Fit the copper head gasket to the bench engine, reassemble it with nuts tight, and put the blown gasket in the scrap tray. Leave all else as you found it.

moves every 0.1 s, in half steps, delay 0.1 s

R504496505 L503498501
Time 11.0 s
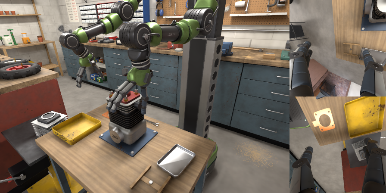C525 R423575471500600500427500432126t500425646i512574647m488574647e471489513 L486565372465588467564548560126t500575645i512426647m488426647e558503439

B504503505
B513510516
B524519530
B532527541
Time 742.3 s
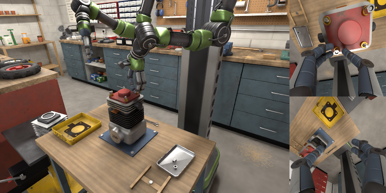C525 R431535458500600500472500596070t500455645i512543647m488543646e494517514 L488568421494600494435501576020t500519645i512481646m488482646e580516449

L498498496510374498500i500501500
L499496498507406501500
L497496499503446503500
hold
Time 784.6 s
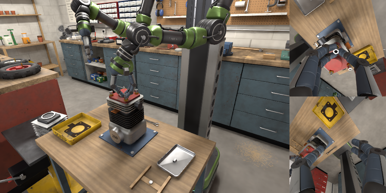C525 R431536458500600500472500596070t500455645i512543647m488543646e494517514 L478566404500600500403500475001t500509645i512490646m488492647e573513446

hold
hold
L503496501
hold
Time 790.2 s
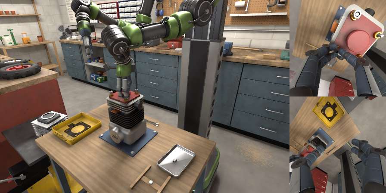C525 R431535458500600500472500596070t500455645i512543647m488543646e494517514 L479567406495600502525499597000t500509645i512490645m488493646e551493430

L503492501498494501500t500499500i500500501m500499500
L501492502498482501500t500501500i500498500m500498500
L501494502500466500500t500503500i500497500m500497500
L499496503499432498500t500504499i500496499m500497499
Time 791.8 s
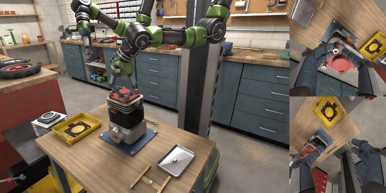C525 R431535458500600500472500596070t500455645i512543647m488543646e494517514 L478567405500600500401500512019t500519645i512482647m488482647e572512443

hold
L506500498500458500500t500496500i500505500m500505500
L505500496500422500500
L505500496501424502500t500496500i500505500m500505500
L502496499499454503500t500496500i500506500m500505500
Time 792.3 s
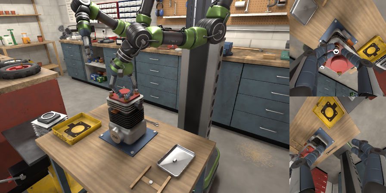C525 R431535458500600500472500596070t500455645i512543647m488543646e494517514 L478567405501600500400501494013t500516645i512485647m488486647e573513445

Lt500496500i500505500m500501500
L503498501500508500500t500496500i500506499
L503500501499550498500t500496500i500501499
L502500504497594499500t500498500
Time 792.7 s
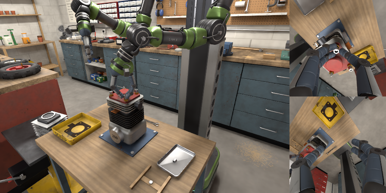C525 R431535458500600500472500596070t500455645i512543647m488543646e494517514 L478567405500600500403500476006t500511645i512490647m488488647e574513446

L502500504496628502500t500497498i500505498m500505498
L502498506497642503500t500493496i500508497m500508497
L504498505499646503500t500490495i500510496m500510496
L504496505500648504500t500489495i500509496m500508497
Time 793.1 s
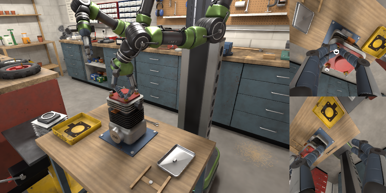C525 R431535458500600500472500596070t500455645i512543647m488543646e494517514 L478567405501600498406501534003t500510645i512491646m488490646e571511442

L506496504500648504500t500489495i500510496
L507496501500648504500
L506494500500648504500
L508494499502640504500
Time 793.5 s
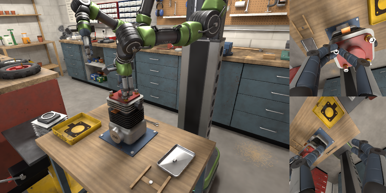C525 R431535458500600500472500596070t500455645i512543647m488543646e494517514 L479567406497600498461501592001t500509644i512492646m488492645e562504435

L506494500501602502500
L504494498503556501500
hold
Lt500493497i500506498m500502499
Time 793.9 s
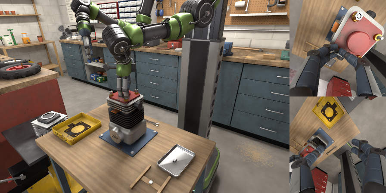C525 R431536458500600500472500596070t500455645i512543647m488543646e494517514 L479567406495600501524500597001t500510644i512492646m488492645e552494430

Lt500492496i500507497m500503499
Lt500493497i500506497
Lt500496499i500503499m500502500
L502496499498496501500t500499500i500501500m500501500
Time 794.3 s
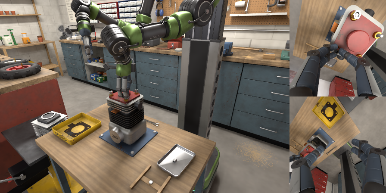C525 R431535458500600500472500596070t500455645i512543647m488543646e494517514 L479567406495600502526499597001t500510644i512492646m488491646e551493430

L502496499498488501500t500501500i500499500m500499500
L503498501498476501500t500502499i500497499m500497499
L503498501499448498500t500503499i500496499m500496499
L501500502499414498500t500505500i500492500m500494500
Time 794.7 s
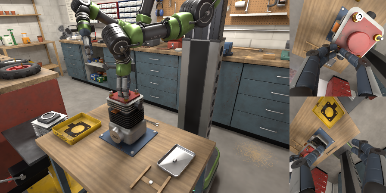C525 R431535458500600500472500596070t500455645i512543647m488543646e494517514 L479567405495600501518500598006t500513645i512490646m488489646e552494430

L499500503501384497500t500506501m500493501
L501500502501368497500t500504501m500496501
L501498502504362498500
L500498500504362498500
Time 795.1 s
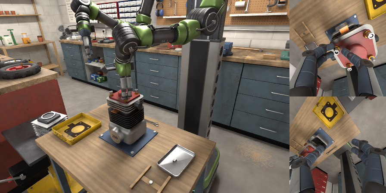C525 R431535458500600500472500596070t500455645i512543647m488543646e494517514 L478567405498600498457501590018t500518645i512483646m488483646e560502434

L500498500504360498500
L499498498502360499500
L499498498503384501500
L500498500502426504500
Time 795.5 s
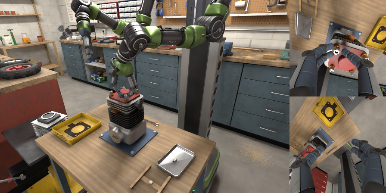C525 R431535458500600500472500596070t500455645i512543647m488543646e494517514 L478567405501600499406502534018t500518645i512483646m488483646e569510441

hold
hold
hold
L503498501
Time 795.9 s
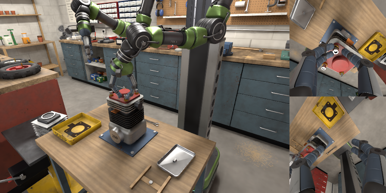C525 R431535458500600500472500596070t500455645i512543647m488543646e494517514 L478567405500600499401500511018t500518645i512483646m488483646e572512444

L503498501500494500500t500496500i500504500m500504500
L504498500500458500500t500495500
L506498500502424499500t500495500i500505500m500504500
L504498500500428500500t500495500i500505500m500499500
L502498499501454502500t500495500i500505500
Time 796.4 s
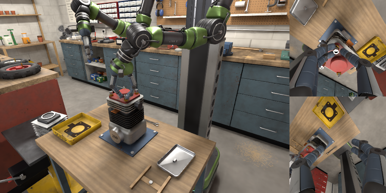C525 R431535458500600500472500596070t500455645i512543647m488543646e494517514 L478567405501600500400501494011t500514646i512486646m488486647e573513445

L502498499501486502500t500495500i500505500m500498500
L502500499500508500500t500497500i500500499
L503500501497550499500t500497498i500503498m500503499
L502500506497594499500t500495497i500505498m500505499
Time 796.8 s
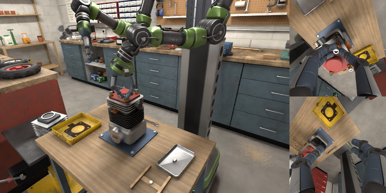C525 R431535458500600500472500596070t500455645i512543647m488543646e494517514 L478567405500600500403500476006t500510646i512489647m488484647e573513446

L503498507496628502500
L503496507499642503500t500494498m500504499
L505496507499646503500t500493497i500505498
L506496504499648503500t500492497i500506498m500504499
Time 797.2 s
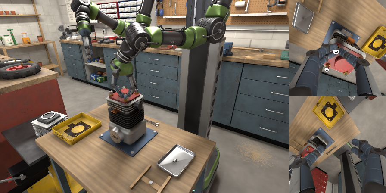C525 R431536458500600500472500596070t500455645i512543647m488543646e494517514 L478567405501600498406501534003t500510645i512491646m488488646e571511442

L508496503500648504500t500491496i500507497m500504498
L507496501500648504500t500490495i500508497m500505498
L508496499502648504500t500489495i500509497m500506498
L507496497502640504500t500489495i500509496m500505498
